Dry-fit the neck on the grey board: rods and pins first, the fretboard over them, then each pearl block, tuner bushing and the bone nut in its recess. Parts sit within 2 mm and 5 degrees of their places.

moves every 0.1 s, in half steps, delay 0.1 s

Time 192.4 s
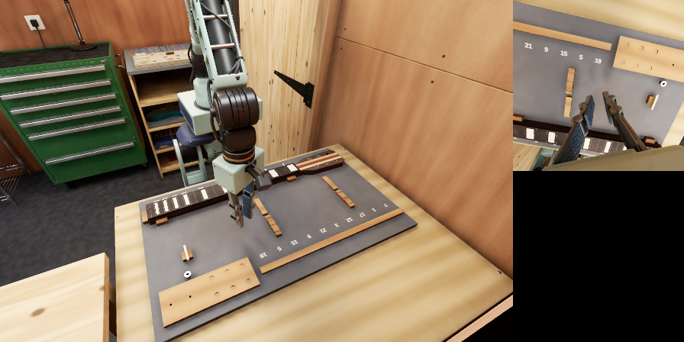C539 R490619351500600500437500422022e468492415

R425502427498530499500
R427504428498530499500
R429506429499530502500
R431510433499530502500
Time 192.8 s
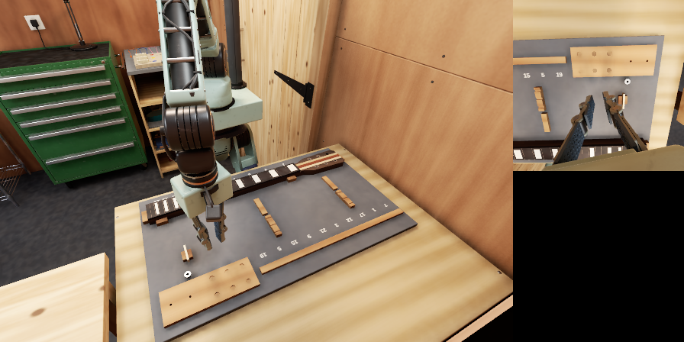C539 R474620335501600500421500439022e462499408

R445518445497526501500
R457524459497522501500
R474524475500514500500
R488520488500508500500
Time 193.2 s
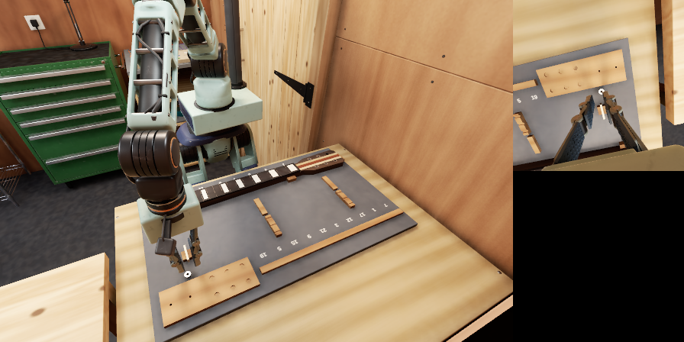C539 R463624324500600500411500455022e459507400

R497510497497504501500
R500504500
hold
hold
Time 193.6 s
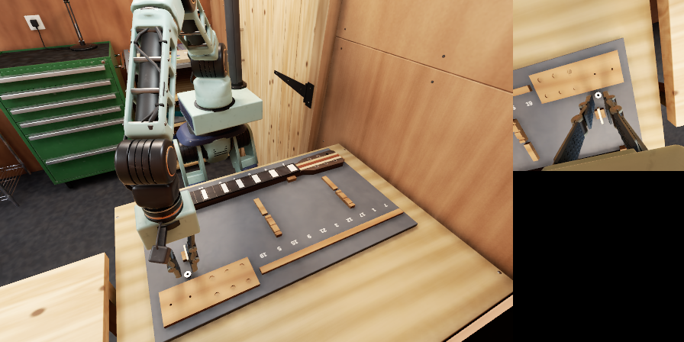C539 R462626324500600499410500457022e458509398

R500516500
R500532500
R500530500
R501512498
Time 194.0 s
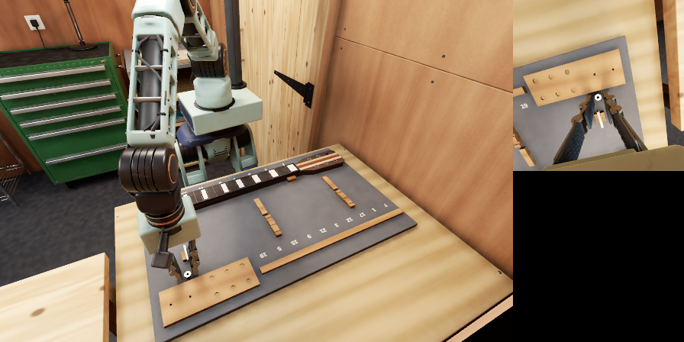C539 R462630323500600499410500457022e458511397

hold
R500500500
R500500500500500500478
R500500500
hold
